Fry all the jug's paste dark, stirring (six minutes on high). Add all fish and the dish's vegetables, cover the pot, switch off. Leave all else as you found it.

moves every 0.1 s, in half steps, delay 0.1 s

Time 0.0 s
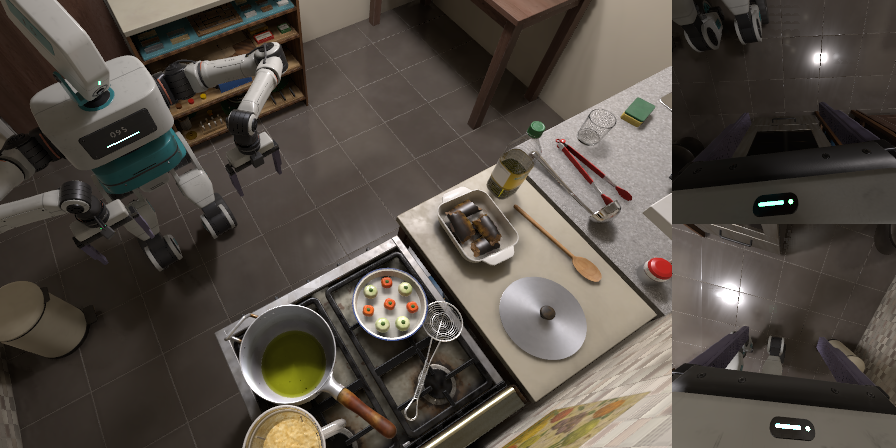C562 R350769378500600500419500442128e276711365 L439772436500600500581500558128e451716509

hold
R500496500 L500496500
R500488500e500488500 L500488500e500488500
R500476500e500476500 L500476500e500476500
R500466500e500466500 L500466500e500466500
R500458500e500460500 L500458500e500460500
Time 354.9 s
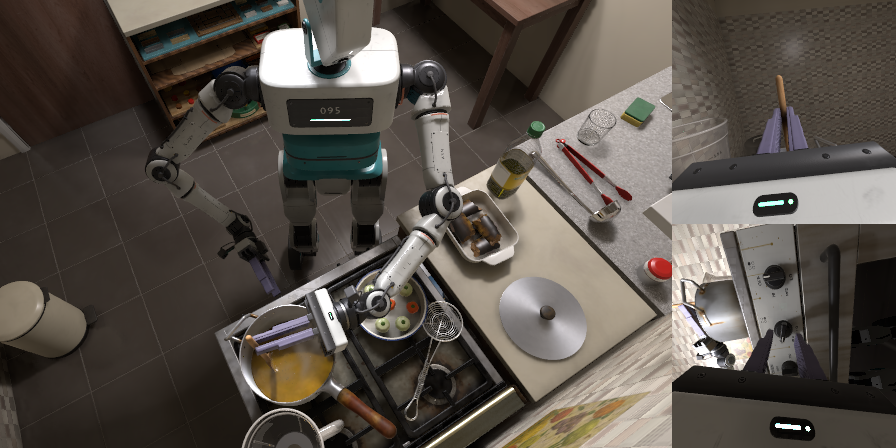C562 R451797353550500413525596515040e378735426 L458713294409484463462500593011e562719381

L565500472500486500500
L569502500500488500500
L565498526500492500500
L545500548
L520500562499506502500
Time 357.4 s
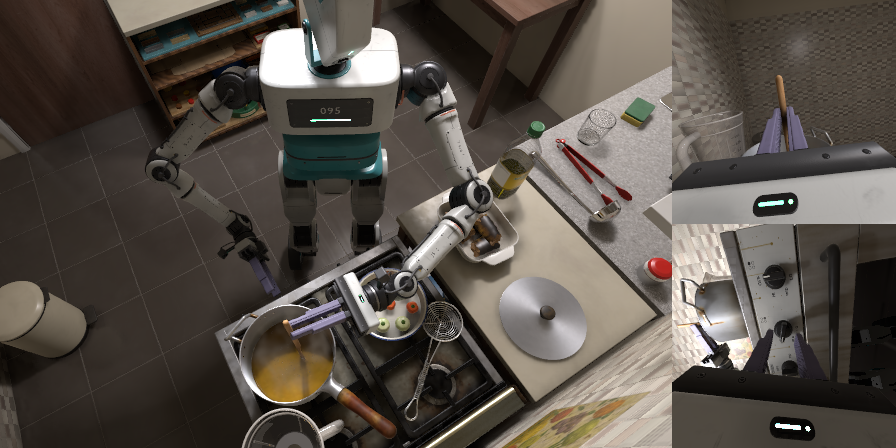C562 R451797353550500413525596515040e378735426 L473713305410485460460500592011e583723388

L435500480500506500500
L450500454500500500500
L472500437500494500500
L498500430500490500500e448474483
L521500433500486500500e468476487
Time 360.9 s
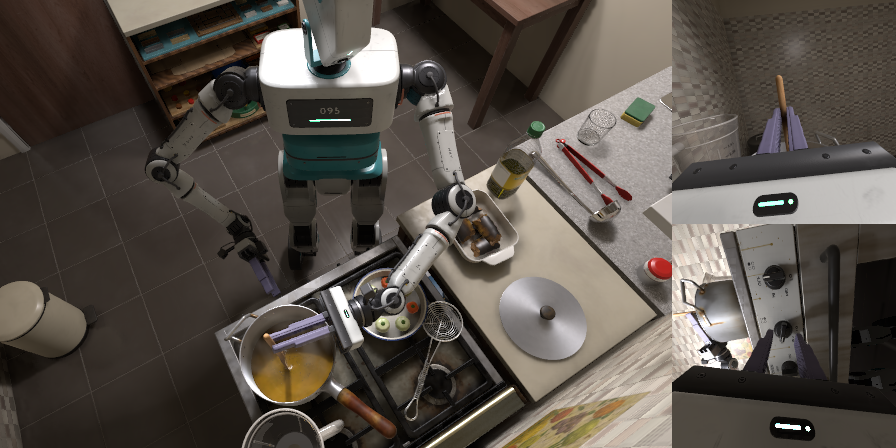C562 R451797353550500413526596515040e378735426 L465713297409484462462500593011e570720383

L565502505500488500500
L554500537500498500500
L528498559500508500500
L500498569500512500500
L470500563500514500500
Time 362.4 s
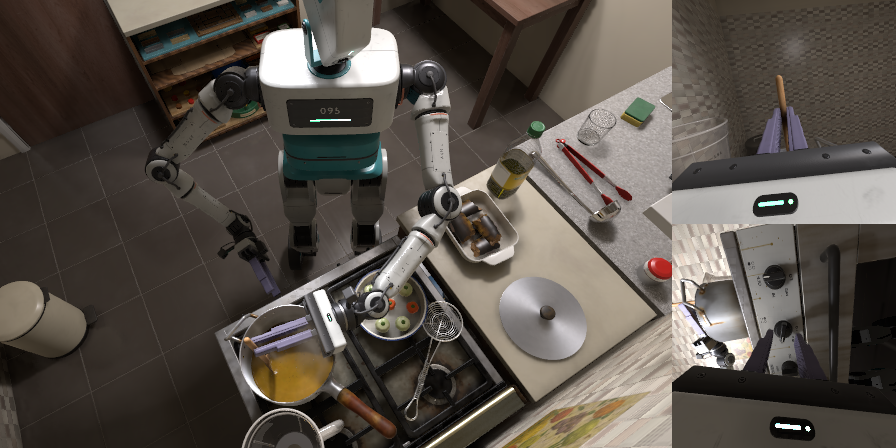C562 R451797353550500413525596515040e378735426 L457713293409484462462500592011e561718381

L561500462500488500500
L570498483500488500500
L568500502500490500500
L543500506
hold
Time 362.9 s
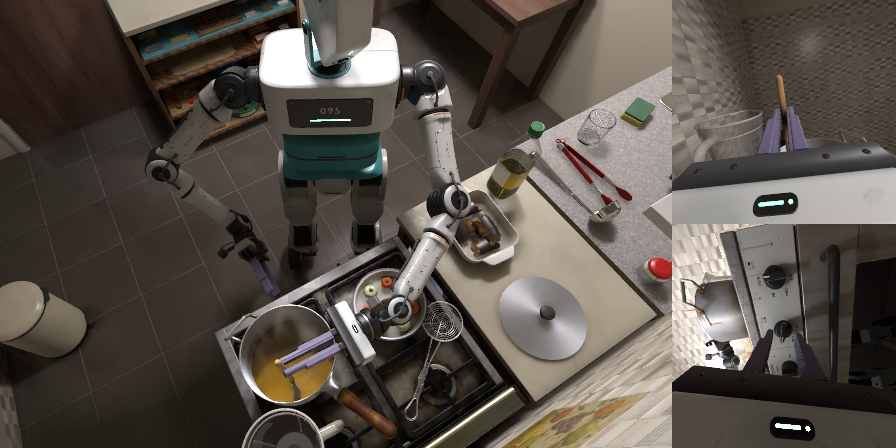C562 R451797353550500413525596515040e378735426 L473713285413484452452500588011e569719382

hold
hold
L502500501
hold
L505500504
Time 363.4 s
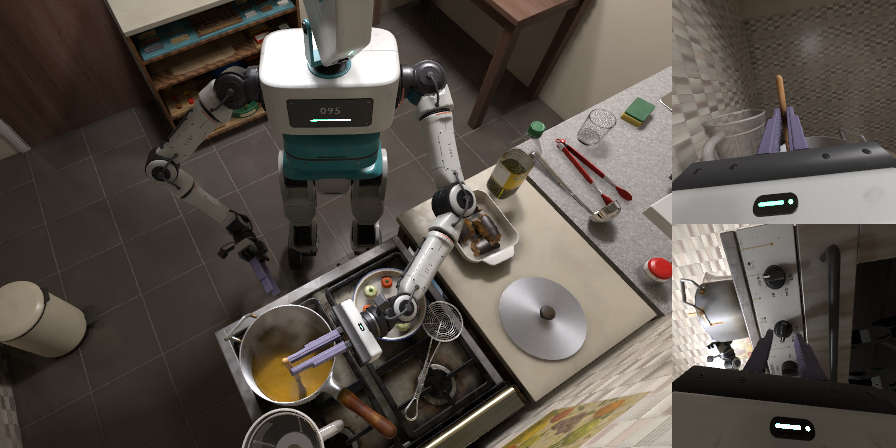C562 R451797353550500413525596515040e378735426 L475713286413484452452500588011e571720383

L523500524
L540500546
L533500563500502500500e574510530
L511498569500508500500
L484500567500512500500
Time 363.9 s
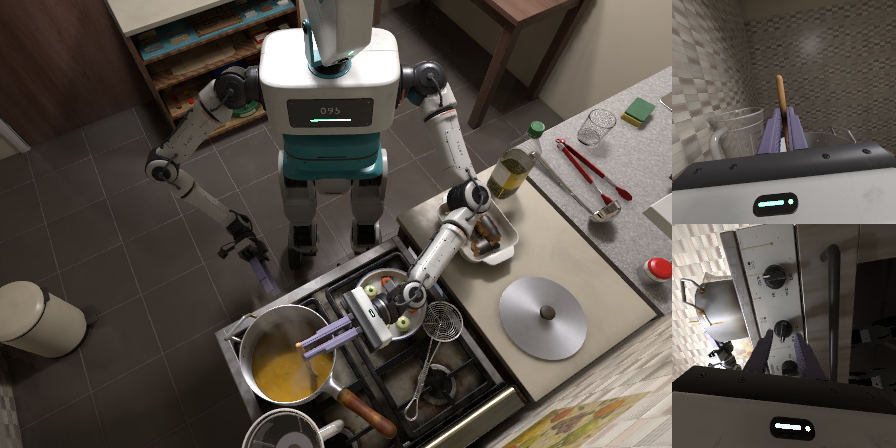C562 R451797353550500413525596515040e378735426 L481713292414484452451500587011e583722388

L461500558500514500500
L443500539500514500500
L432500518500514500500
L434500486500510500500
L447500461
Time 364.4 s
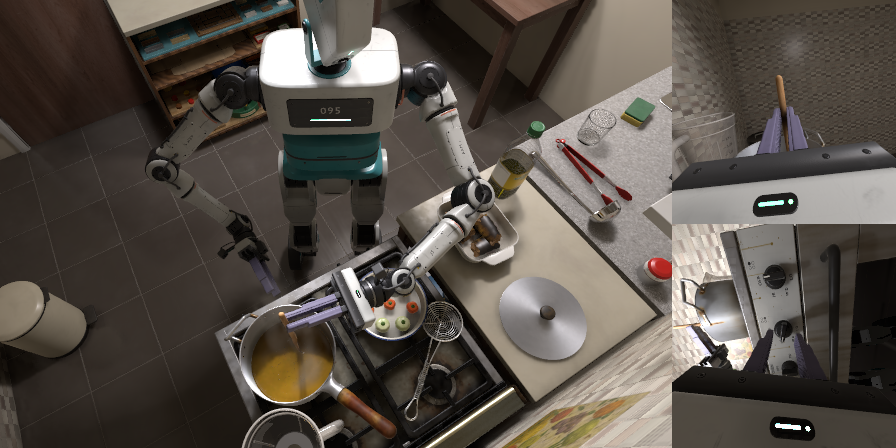C562 R451797353550500413525596515040e378735426 L470713307408485463463500593011e582723388

L474500442500496500500
L504500437500488500500
L538498453500482500500
L558500480500480500500
L550502520500490500500
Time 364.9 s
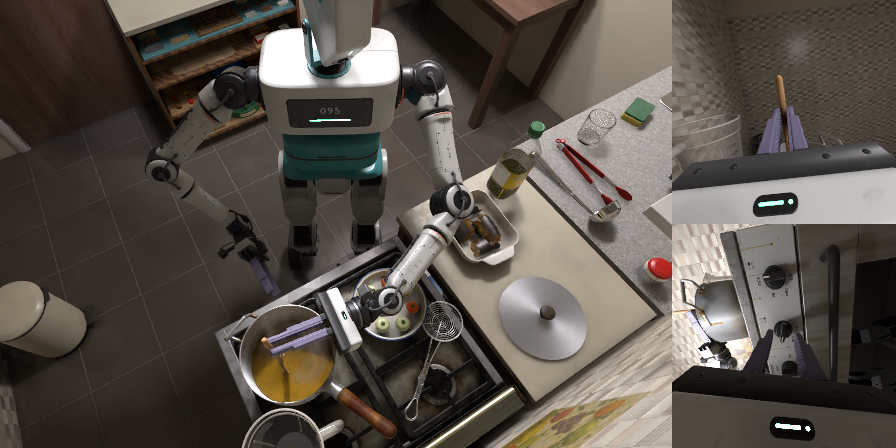C562 R451797353550500413526596515040e378735426 L466713294410484458458500591011e571721383

L524498548500506500500
L482500549500518500500
L451500530500522500500
L443500492e443480475
L456500459500500500500e434480476
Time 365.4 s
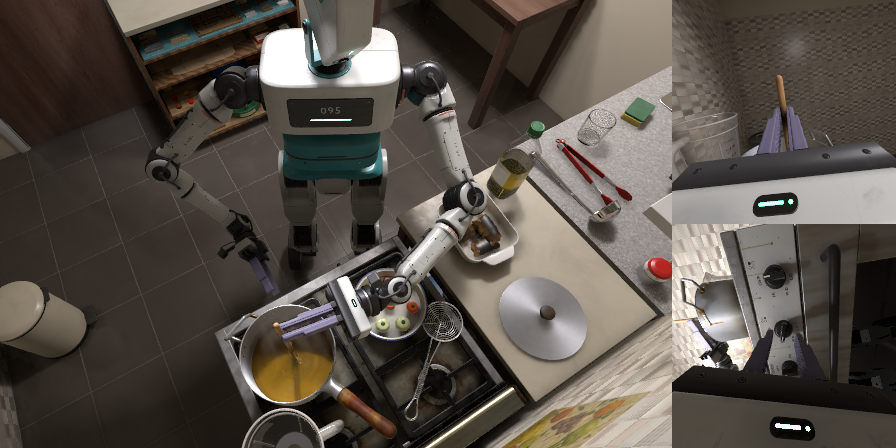C562 R451797353550500413525596515040e378735426 L468713302408484463463500593011e577722385

L488498439500488500500
L522500435500482500500
L551500454500482500500
L567500479500486500500
L570500509500492500500
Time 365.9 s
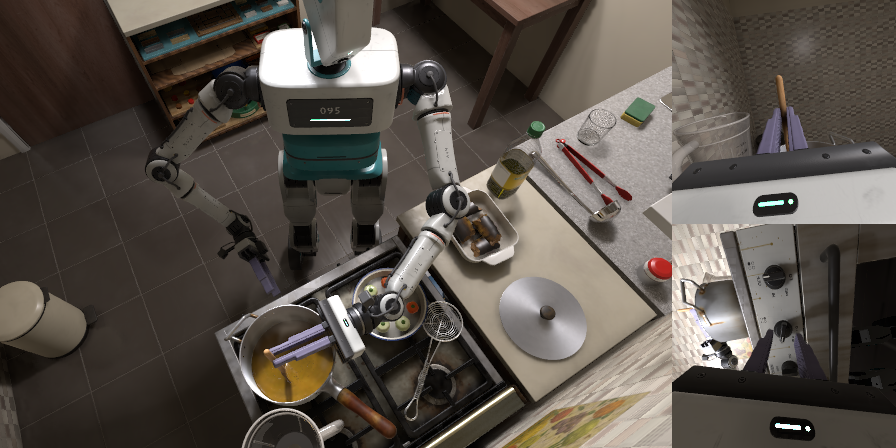C562 R451797353550500413526596515040e378735426 L468713289412484455455500589011e568719382

L562500534
L543500554500504500500
L520498568499508502500
L495500571499510502500
L474500565500512500500
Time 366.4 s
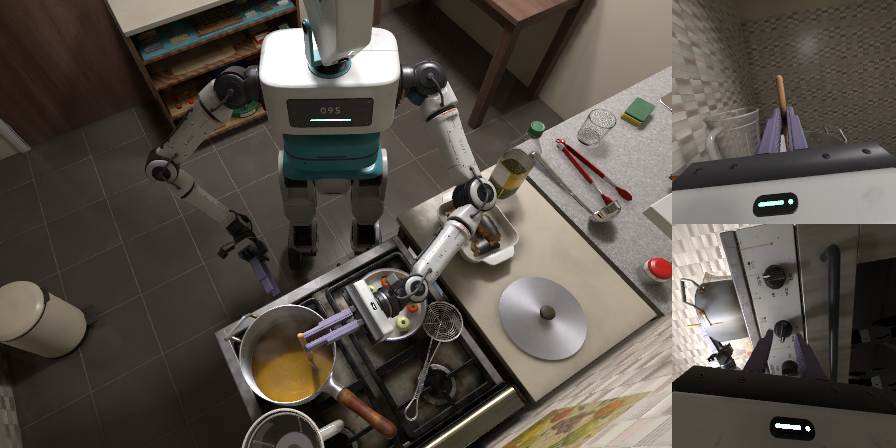C562 R451797353550500413525596515040e378735426 L481713299413484454454500589011e586723390

L453498552500514500500
L437500537498512499500e476496486
L429500516498510499500
L429500493500508500500
L437500470
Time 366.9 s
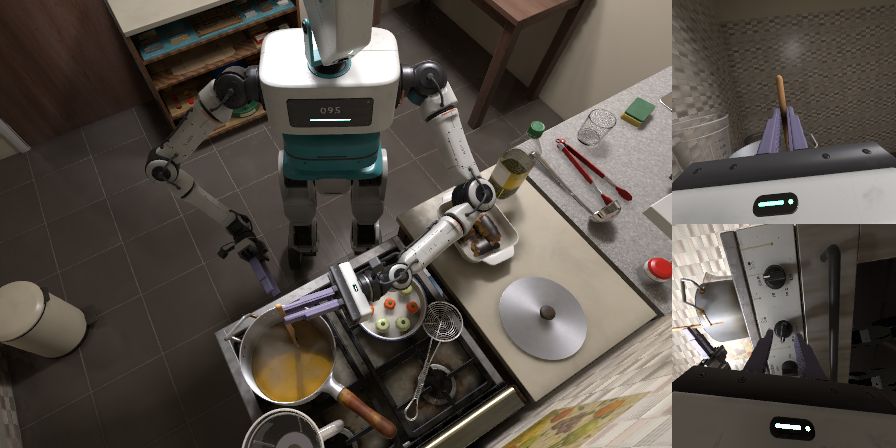C562 R451797353550500413525596515040e378735426 L468713311408484464463500593011e583724389

L448500453
L466500439500498500500
L487500432500494500500
L509500430500490500500
L531500435501486498500
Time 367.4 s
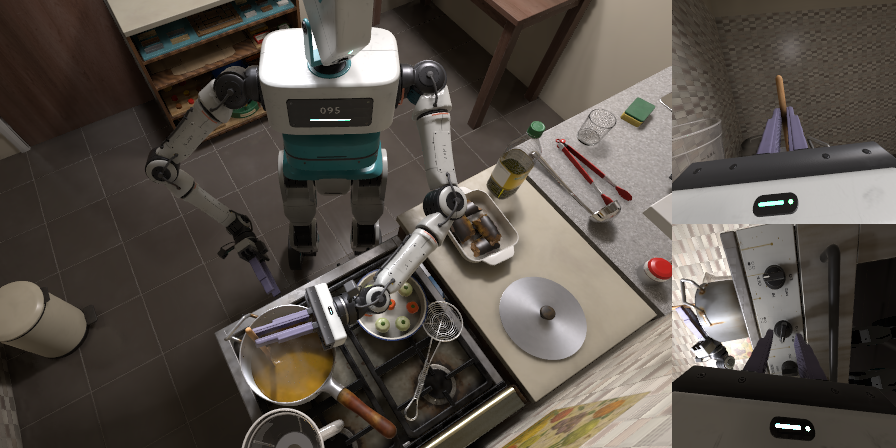C562 R451797353550500413525596515040e378735426 L456713298408484465464500593011e564720382

L551500449501486498500
L566500466500486500500
L570500492499488502500
L567500516500492500500
L554500541e585514526
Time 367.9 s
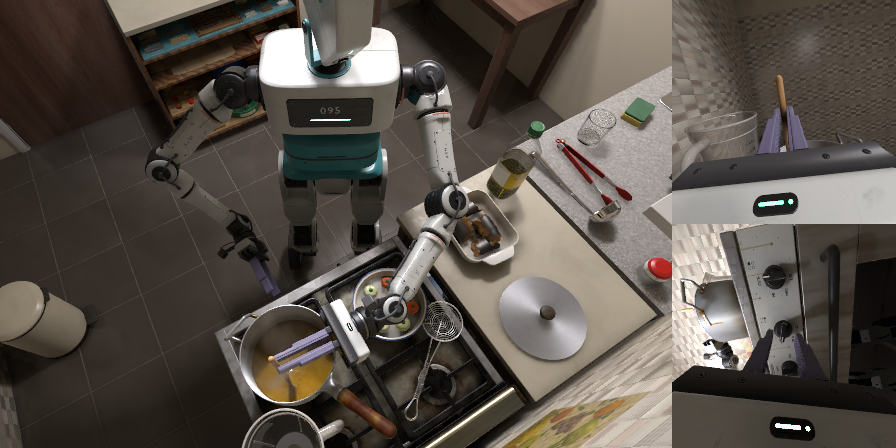C562 R451797353550500413525596515040e378735426 L470713287413484454453500588011e568719382

L535500557e575512528
L506500565499508502500
L478498565499514502500
L452500545500518500500
L439500518500518500500
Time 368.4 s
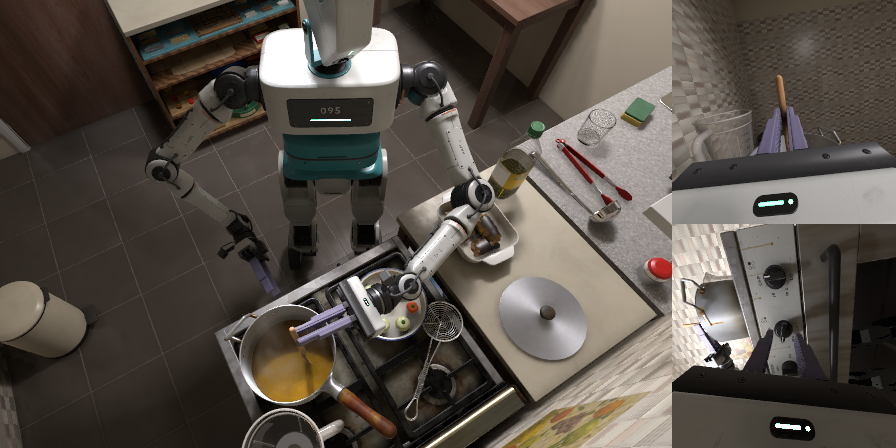C562 R451797353550500413525596515040e378735426 L477713300412484455454500589011e584723389

L445500482500512500500
L464500455500500500500
L504500448500486500500
L538500459500476500500
L553500498
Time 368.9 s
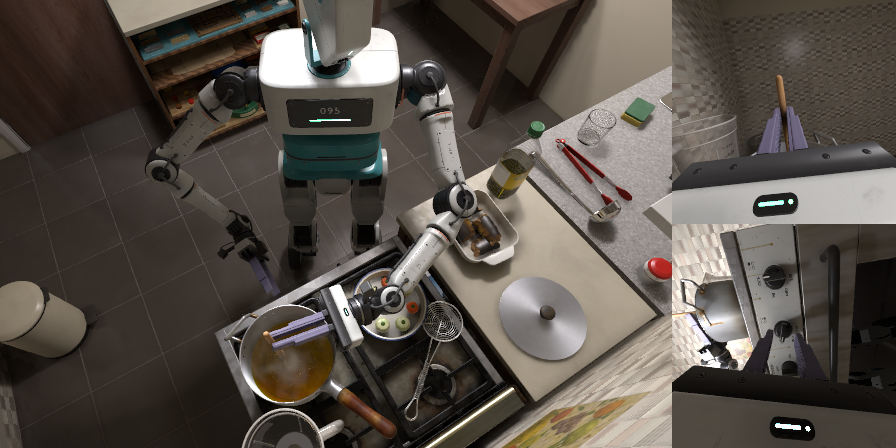C562 R451797353550500413526596515040e378735426 L465713298409484463462500593011e572721383

L545498533500498500500
L511500554500512500500
L473500556500518500500
L443500533500518500500
L436500509500514500500e451486476
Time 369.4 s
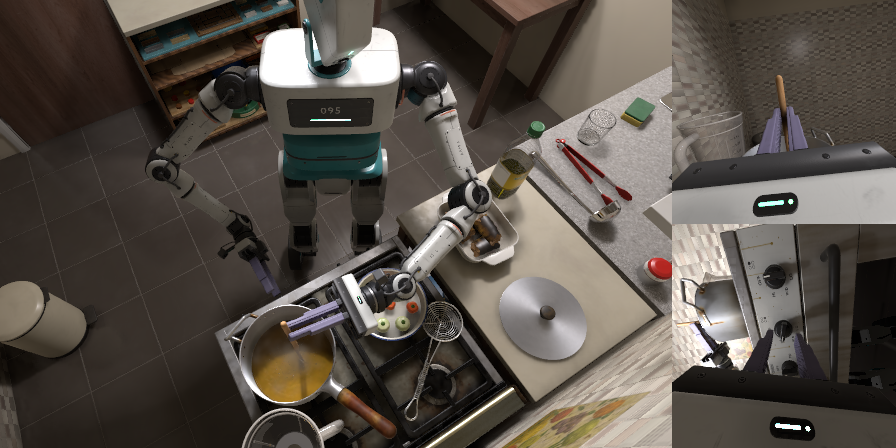C562 R451797353550500413525596515040e378735426 L472713304410484460460500592011e582723388

L460500499e466488484
L488500497e491496496
hold
hold
L500498500
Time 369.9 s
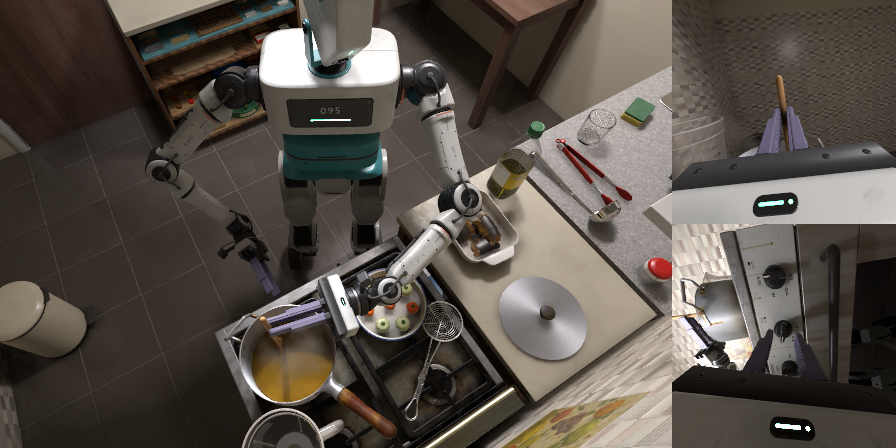C562 R451797353550500413525596515040e378735426 L463713305407484466466500594011e575721384

hold
hold
L483500474500498500500
L471500445500494500500
L482500432500490500500
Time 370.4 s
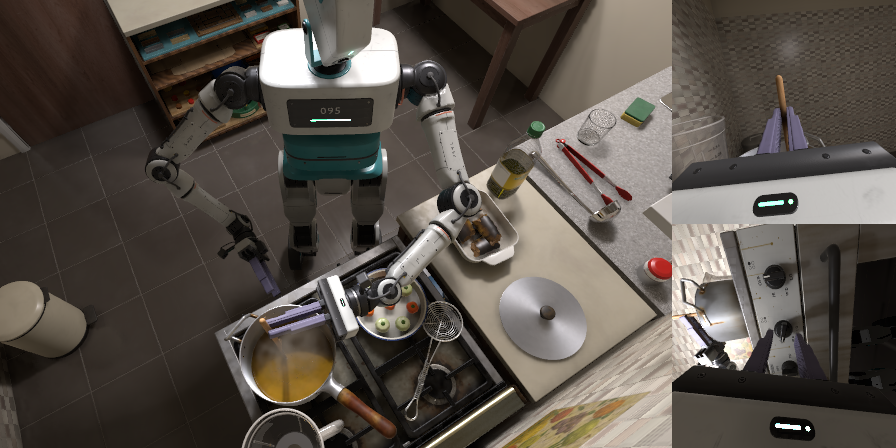C562 R451797353550500413525596515040e378735426 L463713304407484466465500594011e572721384

L509500430500486500500
L537500440500486500500
L557500456500486500500
L567500478500488500500
L571500501500492500500
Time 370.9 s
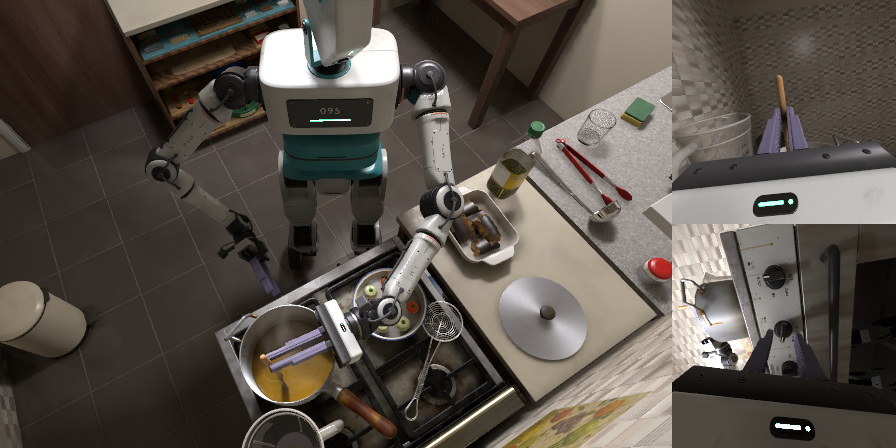C562 R451797353550500413526596515040e378735426 L466713286412484456455500589011e564718381

L565500526500496500500
L555500546
L536500560500504500500e573510532
L518498568499508502500e560506528
L493500571499510502500
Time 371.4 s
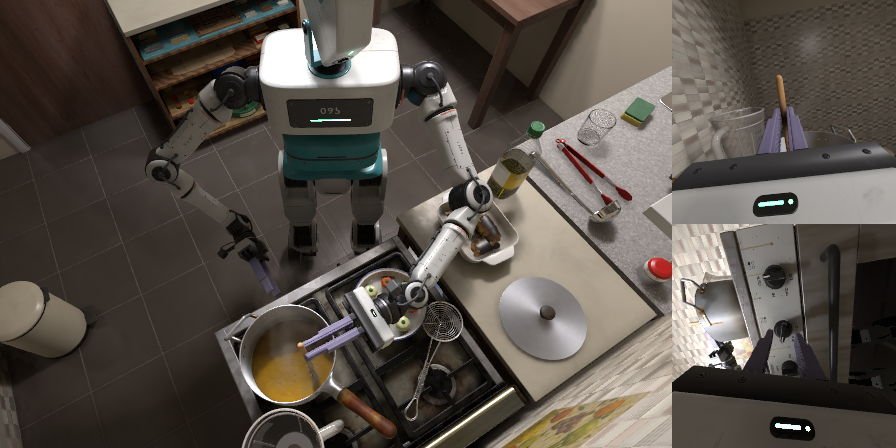C562 R451797353550500413525596515040e378735426 L482713294413485452452500588011e584722388

L473500567500512500500
L453500552500512500500
L439500538500512500500
L430500517500512500500
L429498495500510500500
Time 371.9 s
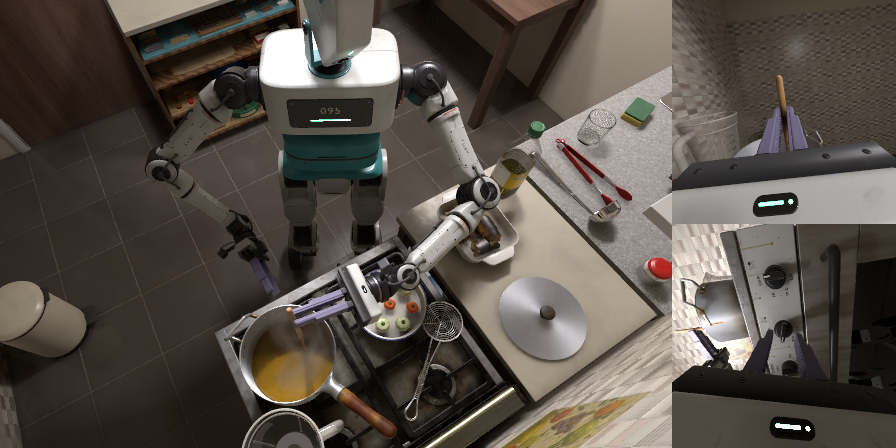C562 R451797353550500413525596515040e378735426 L475713309410484460460500592011e587724390

L436498472
L450500454
L471502439500496500500
L492502430500492500500
L521500433500488500500
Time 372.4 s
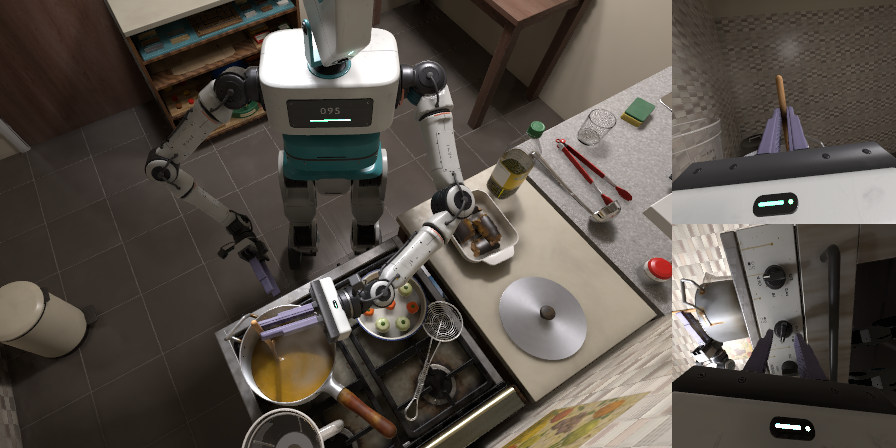C562 R451797353550500413525596515040e378735426 L458713301408484465465500594011e569721383

L542498444500484500500
L560500468500484500500
L567500495500486500500
L559500524500492500500
L540500551500500500500e573510527
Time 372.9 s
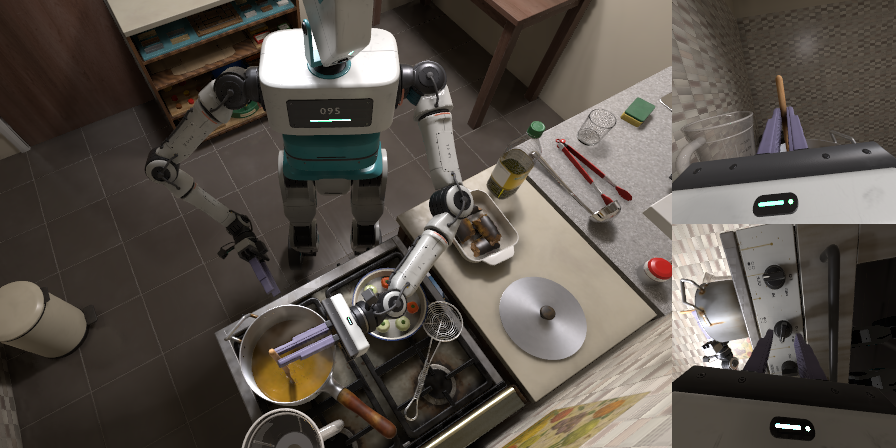C562 R451797353550500413525596515040e378735426 L470713290413484454453500588011e571721383

L504498560500510500500
L470500553500520500500
L447500519500520500500
L447500483500512500500
L477500456500494500500
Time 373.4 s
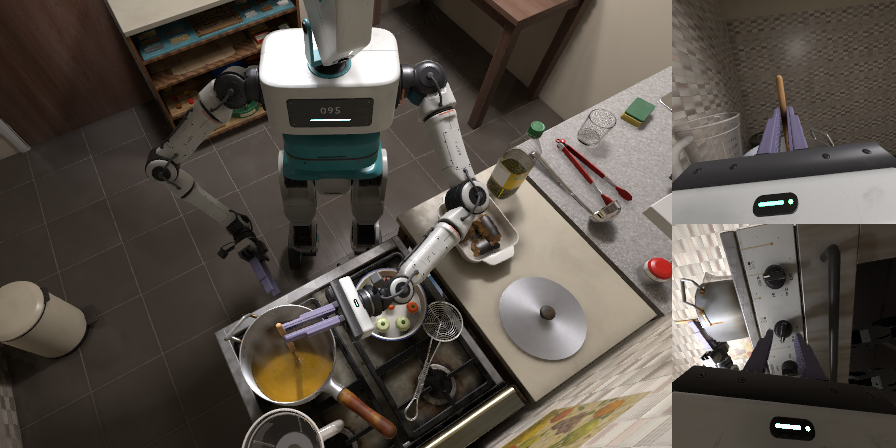C562 R451797353550500413525596515040e378735426 L469713301409484462462500592011e578721385

L515500446500480500500
L550500468500480500500
L562500501500488500500
L550500535500498500500
L525500562500508500500
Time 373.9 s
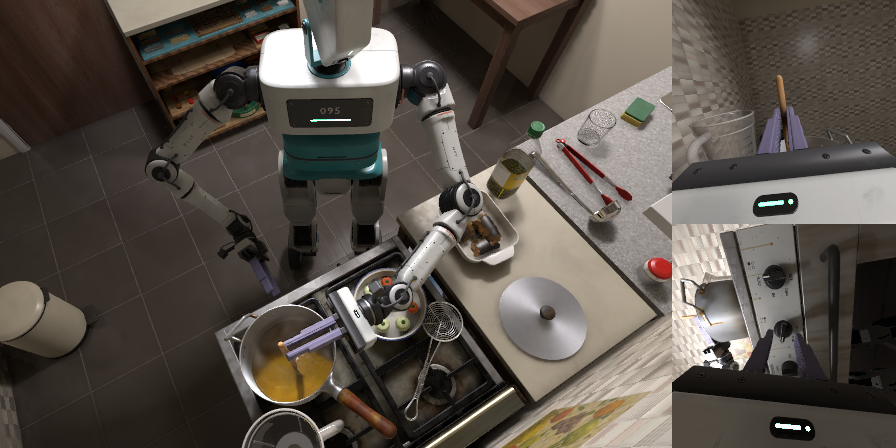C562 R451797353550500413525596515040e378735426 L474713293413484453452500588011e578722386

L490500567500514500500
L461500558500516500500
L440500536500516500500
L429498515499512502500e453490477
L432500486500506500500e438488473
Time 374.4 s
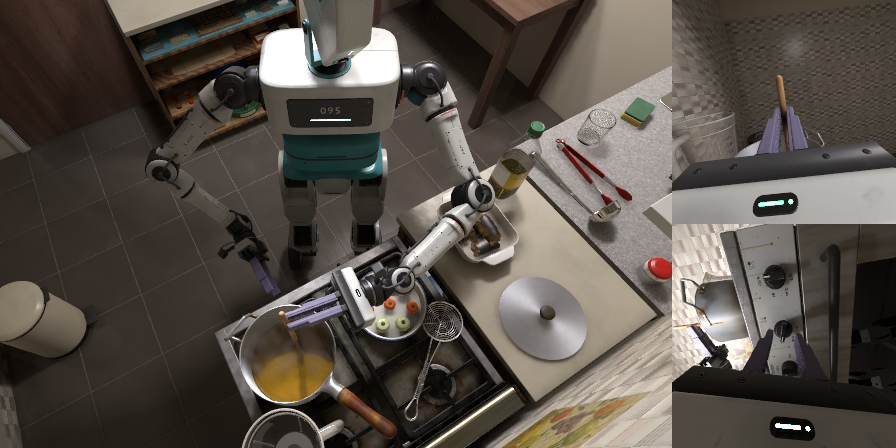C562 R451797353550500413525596515040e378735426 L470713308408485463462500593011e583723388

L442500462e427486473
L461500443500498500500
L479500433500494500500
L504500431500490500500
L525500433500486500500
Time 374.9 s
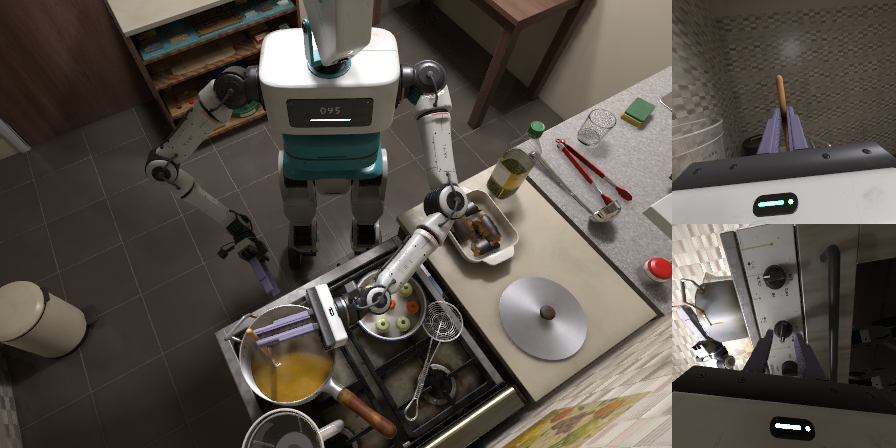C562 R451797353550500413525596515040e378735426 L457713297408484464464500593011e564719381

L547500443500486500500
L560498459500488500500
L570500483500490500500
L572502503500490500500
L567500525
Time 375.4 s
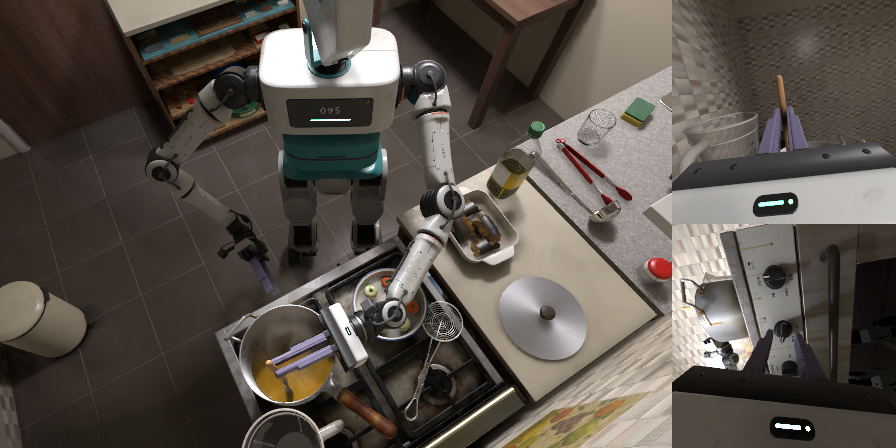C562 R451797353550500413526596515040e378735426 L469713285412484454454500589011e565718381

L555500546
L536500560500504500500
L515498569500506500500e562506527
L491498570500510500500
L469500565500512500500
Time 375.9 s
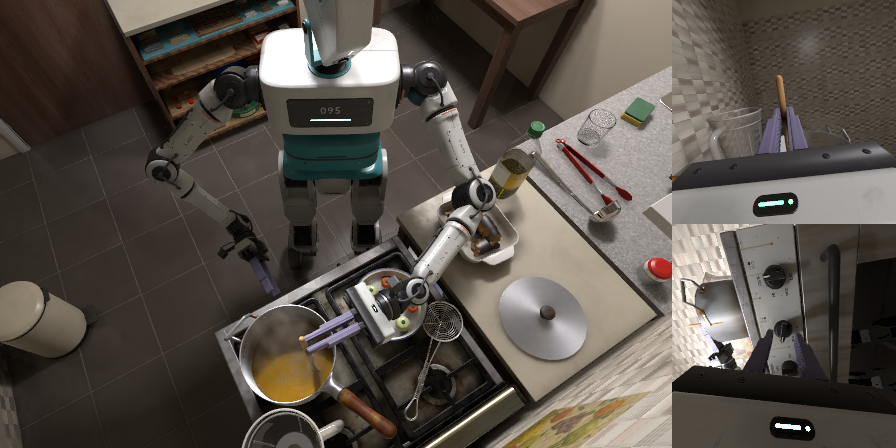C562 R451797353550500413525596515040e378735426 L482713297413485453453500588011e586722389

L450500549500514500500
L442500532500514500500
L459500516
L485500505
hold
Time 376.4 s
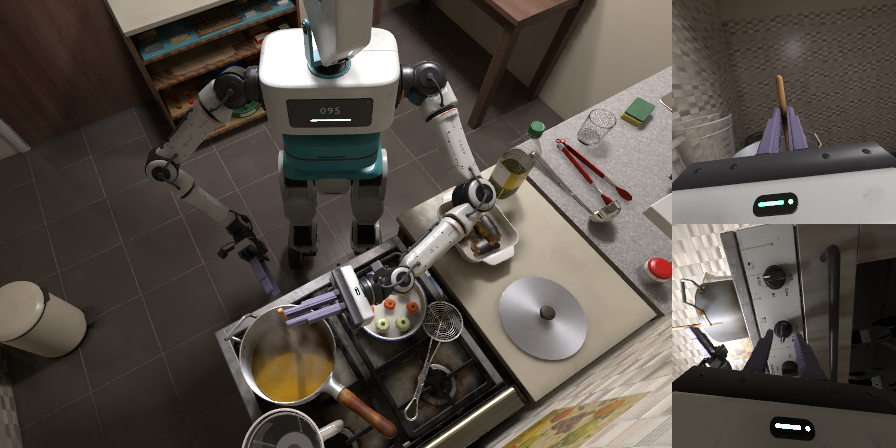C562 R451797353550500413525596515040e378735426 L471713309409485463462500593011e584723389

hold
hold
hold
hold
L473500487500504500500
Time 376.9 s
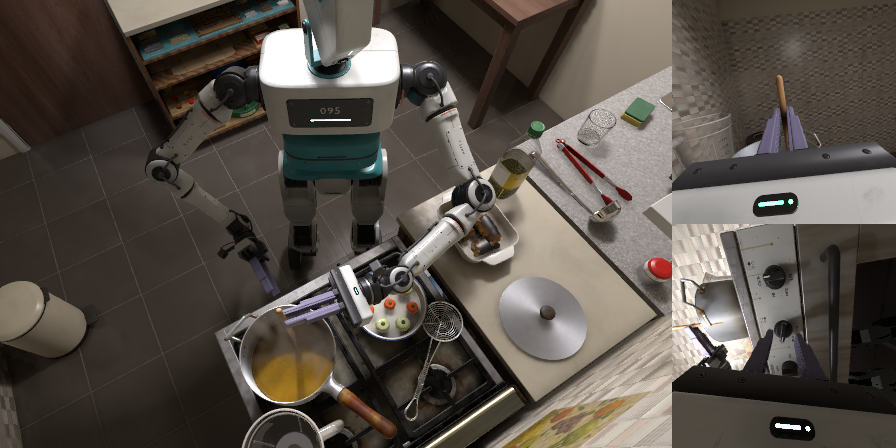C562 R451797353550500413525596515040e378735426 L471713309409485463462500593011e584723389

L447500472500506500500
L447500455
L472502441500496500500
L508500437500488500500
L535500445500482500500
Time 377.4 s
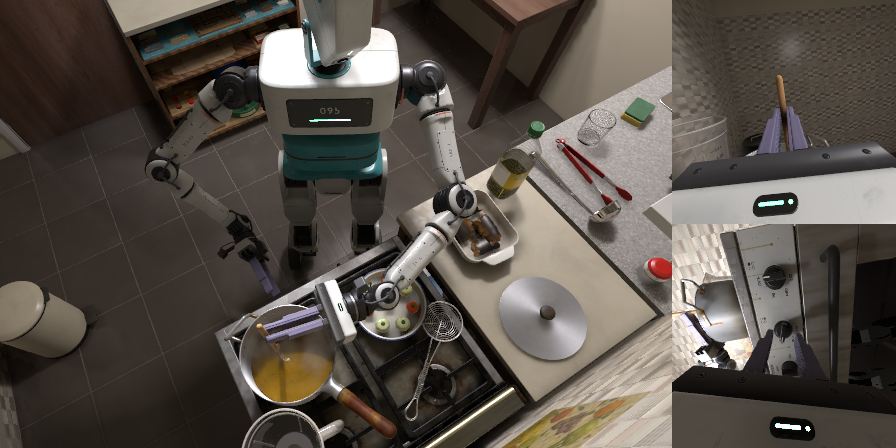C562 R451797353550500413525596515040e378735426 L461713300408484465464500593011e570720383

L555498475500482500500
L559500509500486500500
L535500540500500500500
L501498556499514502500e535496510
L463500537499520502500e489486489
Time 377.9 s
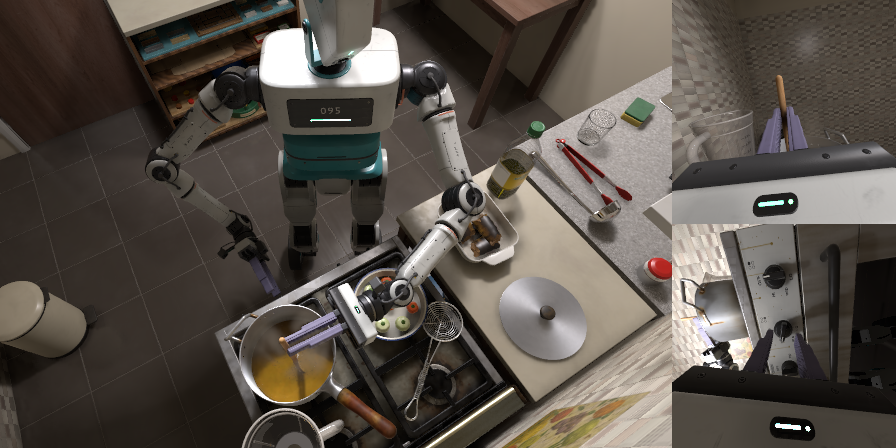C562 R451797353550500413525596515040e378735426 L473713297412485454454500589011e579722386

L444500505500518500500e450482475
L454500469501504498500
L482500443500490500500
L520500441500482500500
L548500455500482500500
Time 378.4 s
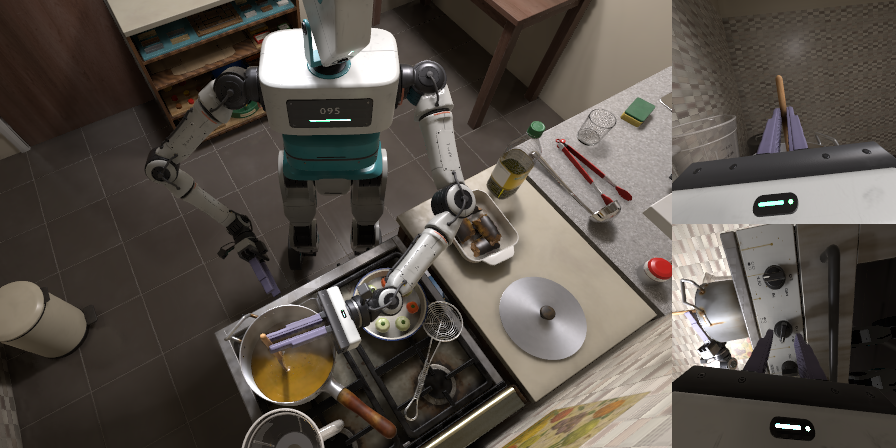C562 R451797353550500413525596515040e378735426 L464713295409484461461500592011e569719382

L567500484500486500500
L568500514500492500500
L554500543500500500500
L534498561500506500500
L506498569500510500500
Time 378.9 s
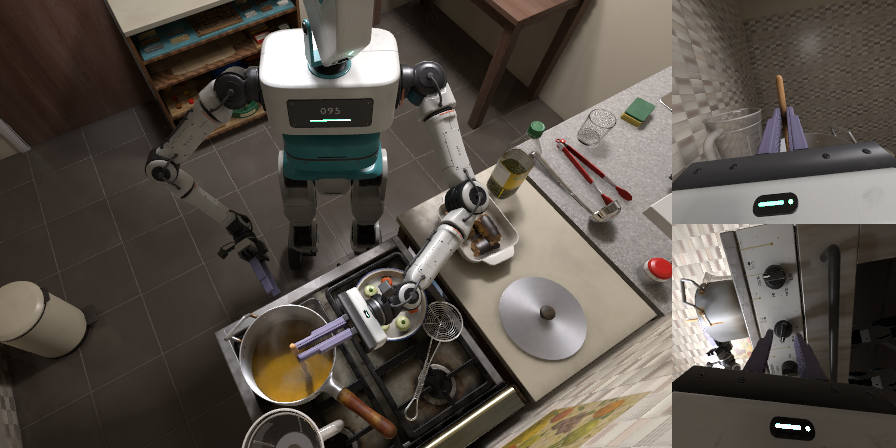C562 R451797353550500413525596515040e378735426 L479713294413485452452500588011e581722387

L481500568499512502500
L457500558499514502500
L442500541500514500500
L432500520500512500500
L429500499500508500500e447488472
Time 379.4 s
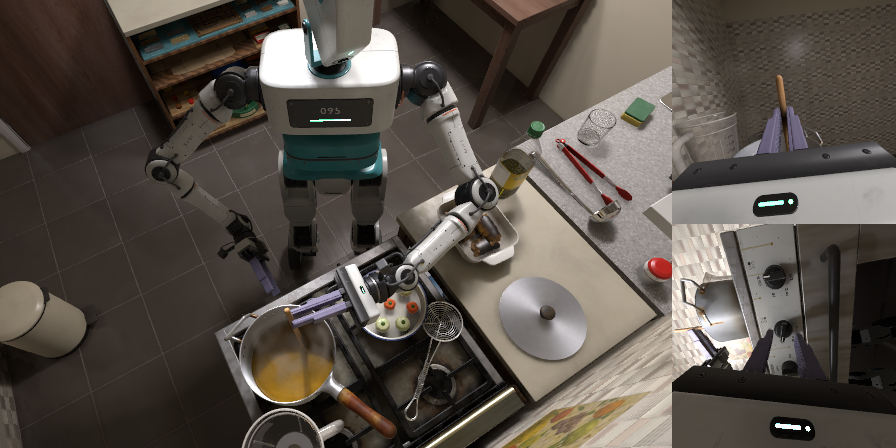C562 R451797353550500413525596515040e378735426 L472713310409484462461500592011e586724390

L434500476e435482469
L444500456e427484473
L463500442
L483500430500494500500
L505500429501490498500
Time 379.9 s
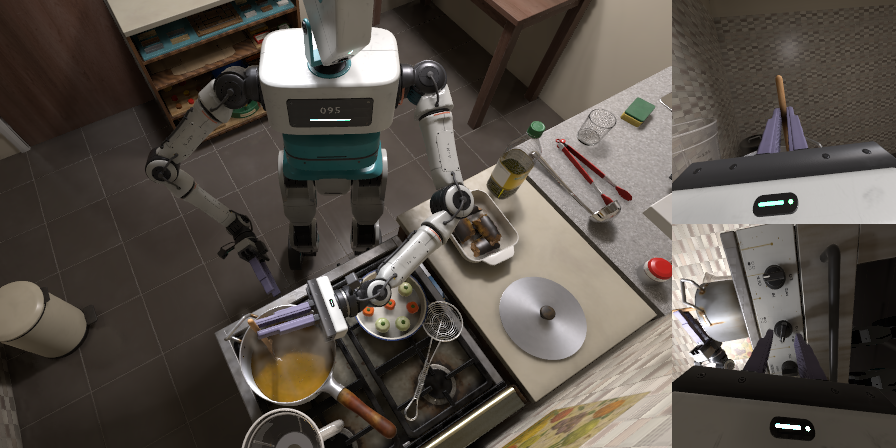C562 R451797353550500413525596515040e378735426 L457713304407484466465500594011e568720382

L525500433501488498500
L548500446500488500500
L561500462500486500500
L570502483500488500500
L571500505500490500500
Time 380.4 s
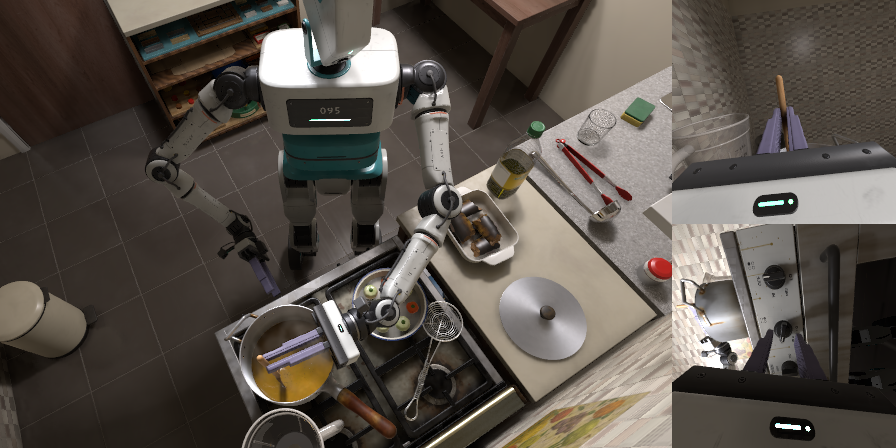C562 R451797353550500413526596515040e378735426 L465713286411485456456500590011e562717381

L563500530
L548500552
L524498564499504502500
L498498568499510502500
L471500562500514500500
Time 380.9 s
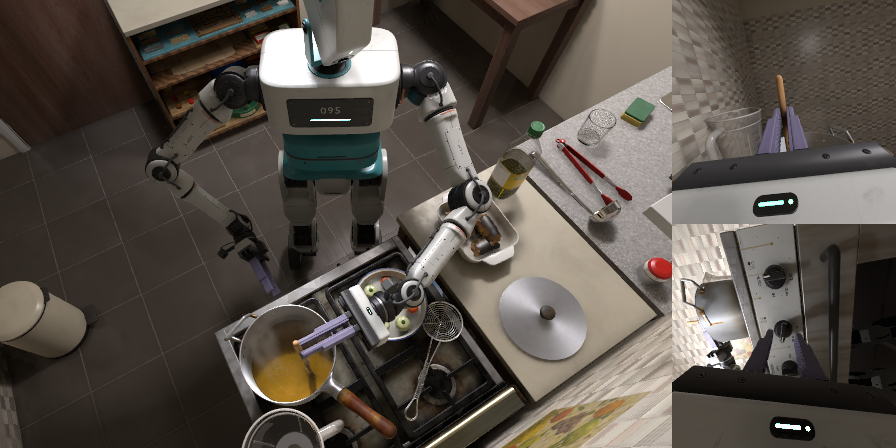C562 R451797353550500413525596515040e378735426 L479713295413485452452500588011e583722388

L449502546500518500500
L435498517499518502500e458486476
L437500485500512500500
L459498457501500498500
L491500442501490498500
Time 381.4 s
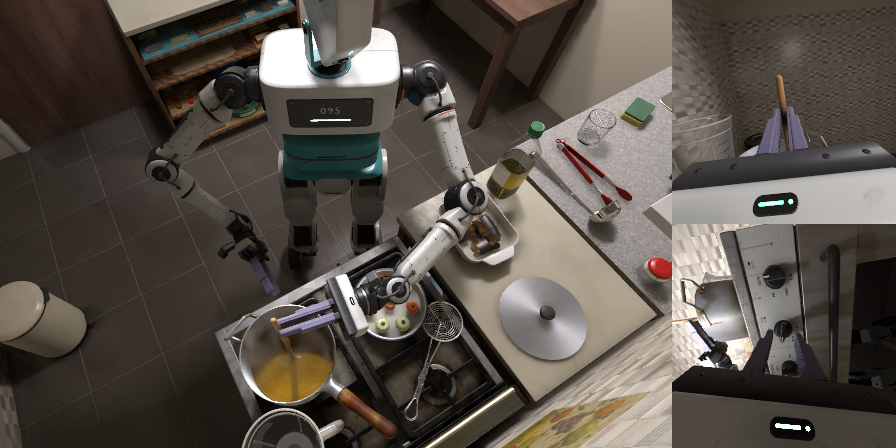C562 R451797353550500413525596515040e378735426 L466713303408484465464500593011e577721385

L528500453500482500500
L552500478500478500500
L549500518500490500500
L525498551499508502500
L483500553499518502500
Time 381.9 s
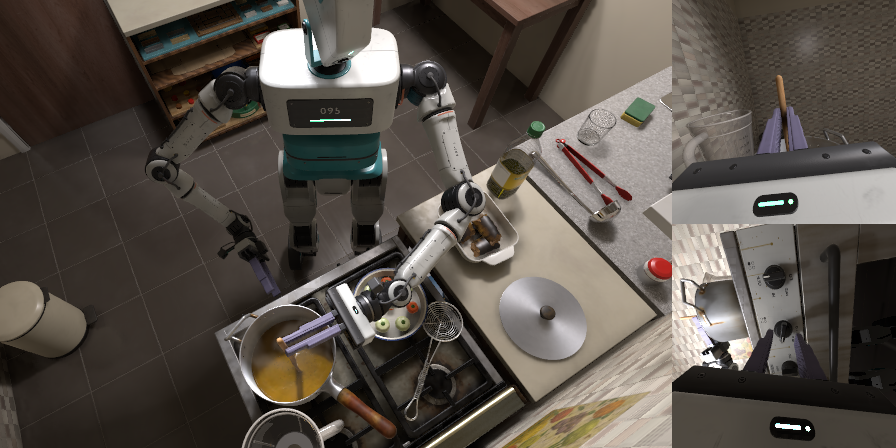C562 R451797353550500413525596515040e378735426 L472713295413485454453500588011e579722386

L450502538500520500500
L436500502500514500500
L444500469500504500500
L466500445500494500500
L493500432501488498500
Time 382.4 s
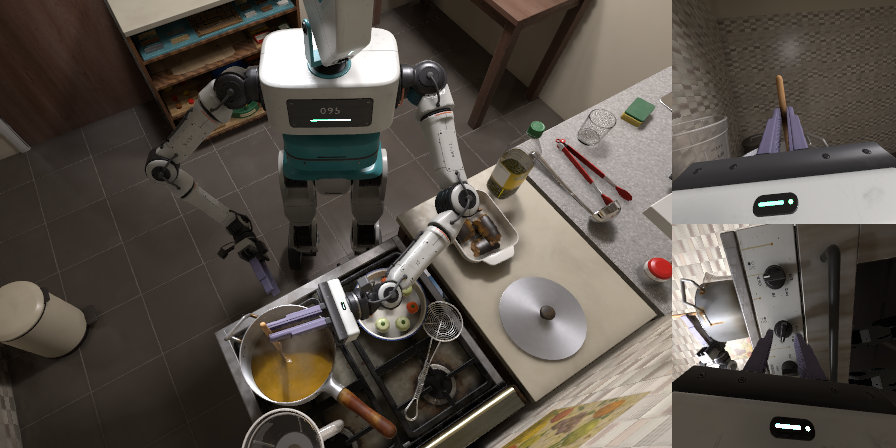C562 R451797353550500413525596515040e378735426 L462713301408484465465500594011e571720383

L524498434501484498500
L548498446500484500500
L564500470500486500500e537500504
L567502490500490500500e556504512
L543500500
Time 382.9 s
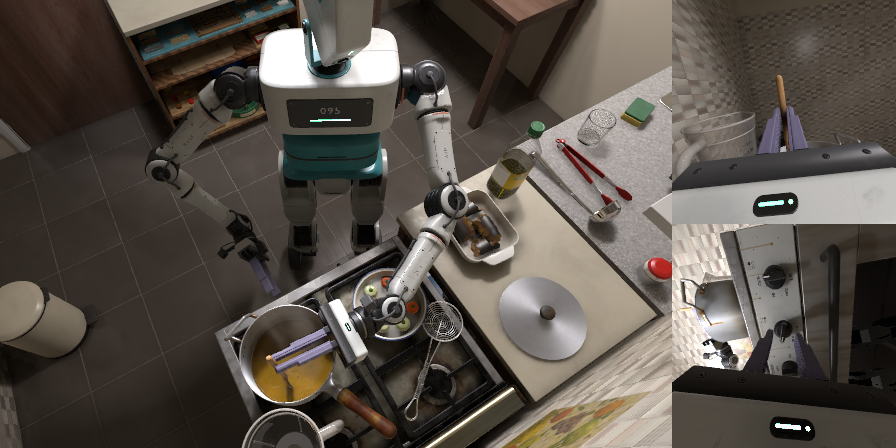C562 R451797353550500413526596515040e378735426 L467713287412484455455500589011e567718381

L514500502
hold
L500500500
hold
hold
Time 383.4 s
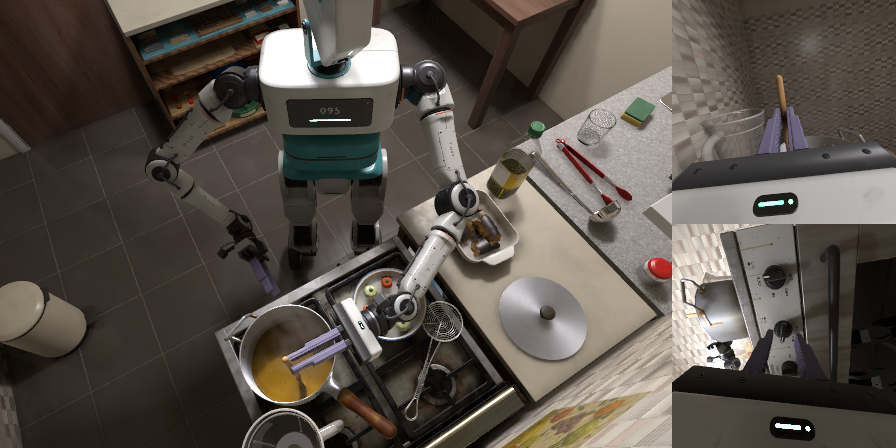C562 R451797353550500413525596515040e378735426 L475713286413485452452500588011e572719383

hold
hold
L524500521
L545500542
L542500560500502500500
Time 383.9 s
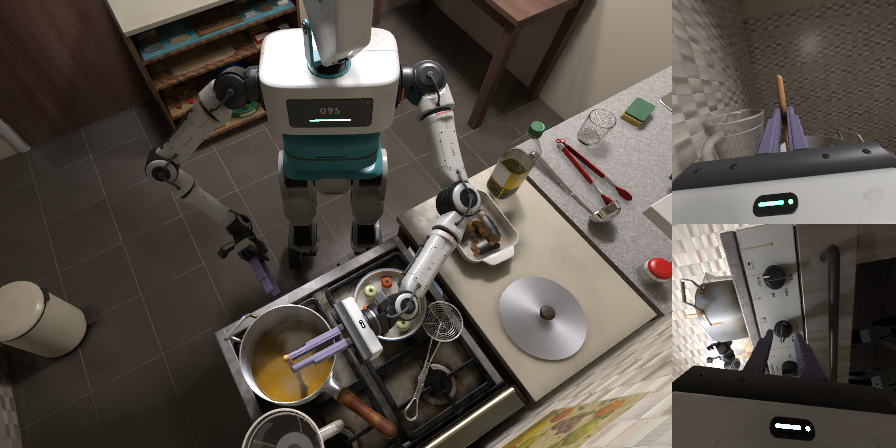C562 R451797353550500413526596515040e378735426 L476713288413485452452500588011e575719384

L520500568499506502500
L494500569499510502500
L476498566500512500500
L456498556500512500500
L440500541498512499500
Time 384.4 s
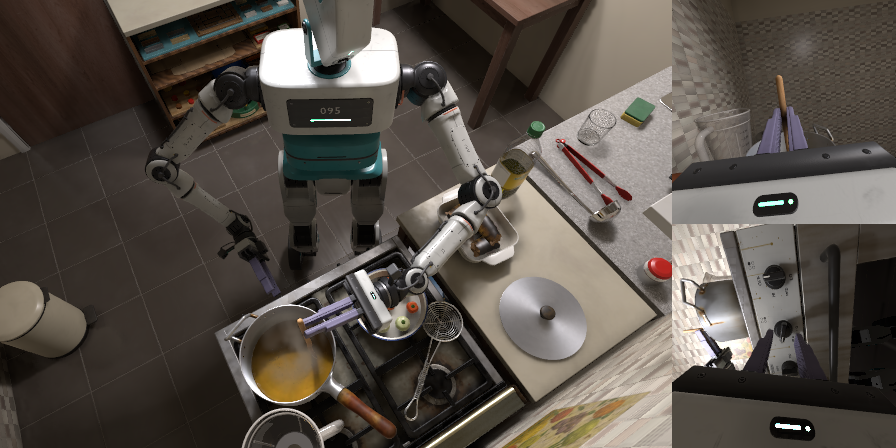C562 R451797353550500413525596515040e378735426 L480713306411484457457500590011e589723391

L430500519500510500500
L428500497500506500500
L434500476500504500500e435486469
L446500457
L466500441500498500500
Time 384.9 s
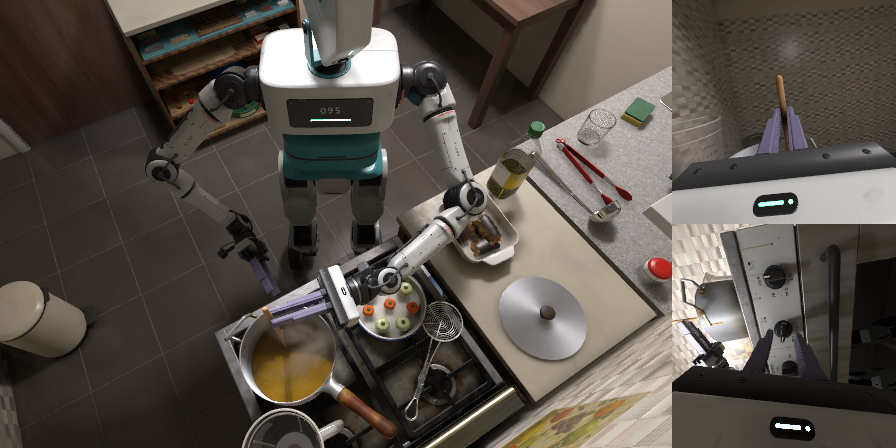C562 R451797353550500413525596515040e378735426 L464713310408484464464500593011e577723386

L485500431500494500500
L511500431500490500500
L532500437501488498500
L553500455501488498500
L566500475500488500500
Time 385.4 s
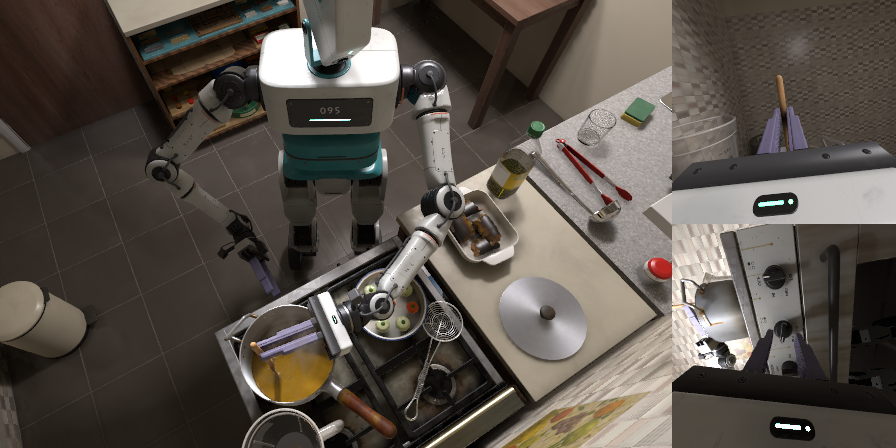C562 R451797353550500413525596515040e378735426 L461713291410484460459500591011e563718381

L569500504499490502500
L558500532
L534500555500502500500
L507498563500508500500
L472500553500514500500
